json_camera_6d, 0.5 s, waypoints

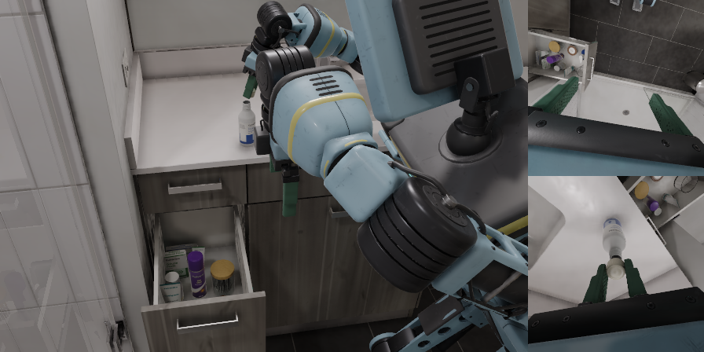R -36 -228 1358, -30 70 65, -35 56 -75, 26. L 31 17 858, 0 80 60, 16 59 -79, 110. Camera 1681, 0 -80 -60
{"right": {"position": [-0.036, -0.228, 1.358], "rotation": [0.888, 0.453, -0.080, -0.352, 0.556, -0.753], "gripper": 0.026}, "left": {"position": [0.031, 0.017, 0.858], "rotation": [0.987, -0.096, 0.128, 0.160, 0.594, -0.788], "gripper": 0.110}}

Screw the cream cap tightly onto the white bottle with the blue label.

{"right": {"position": [-0.039, -0.218, 1.366], "rotation": [0.889, 0.451, -0.077, -0.348, 0.557, -0.754], "gripper": 0.000}, "left": {"position": [0.031, 0.017, 0.858], "rotation": [0.987, -0.097, 0.129, 0.161, 0.594, -0.788], "gripper": 0.110}}
